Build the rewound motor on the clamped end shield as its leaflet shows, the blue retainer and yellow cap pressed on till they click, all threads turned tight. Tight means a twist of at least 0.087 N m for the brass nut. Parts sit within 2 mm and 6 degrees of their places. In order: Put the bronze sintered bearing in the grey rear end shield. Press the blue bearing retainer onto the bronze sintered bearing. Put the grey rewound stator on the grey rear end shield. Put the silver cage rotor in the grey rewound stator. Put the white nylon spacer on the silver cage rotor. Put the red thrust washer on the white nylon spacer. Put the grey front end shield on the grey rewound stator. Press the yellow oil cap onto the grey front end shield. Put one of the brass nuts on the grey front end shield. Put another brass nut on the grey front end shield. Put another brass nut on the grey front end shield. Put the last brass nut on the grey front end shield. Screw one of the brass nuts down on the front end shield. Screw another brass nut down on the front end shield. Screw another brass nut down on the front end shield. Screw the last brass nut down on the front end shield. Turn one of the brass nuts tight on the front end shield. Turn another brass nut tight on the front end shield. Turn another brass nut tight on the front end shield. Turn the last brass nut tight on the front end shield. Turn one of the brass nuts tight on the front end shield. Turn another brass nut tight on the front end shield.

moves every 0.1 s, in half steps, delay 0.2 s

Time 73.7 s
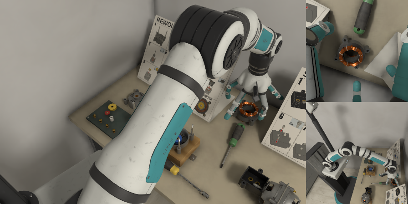C547 R576676408500600500464500593124t500429647i613463629m541556647r459556647l390464632e518563340

R505504506t500508500m494492500r503496500
R506506508t500508500m497497500r503496500
R506508508t500508500m498497500r502497500
R508508506t500498500r501498500
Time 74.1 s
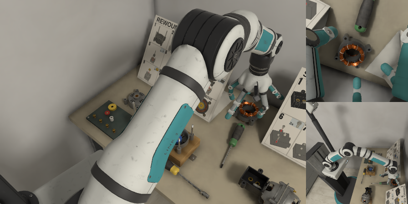C547 R577677410500600500464500593103t500437647i613463629m534546647r466547647l390464632e519565341

R508508506t500507499i498501501m493491499r506491499l499500499
R508508509t500503500i500500499m499499500r501499500l497499497
R508508509t500504500i501500499
R506508508
